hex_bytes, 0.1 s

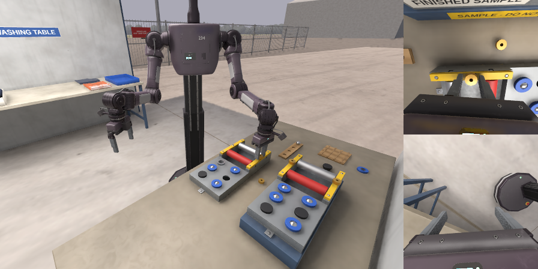R -369 453 750, 0 100 0, 23 0 97, 110. L 291 538 767, -1 100 0, -80 -1 -59, 36. Base. Camera 619, 0 48 88, 100 0 0

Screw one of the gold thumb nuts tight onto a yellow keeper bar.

8008008008008008000007FF7FB7FD7FB7FA546ABA800800800
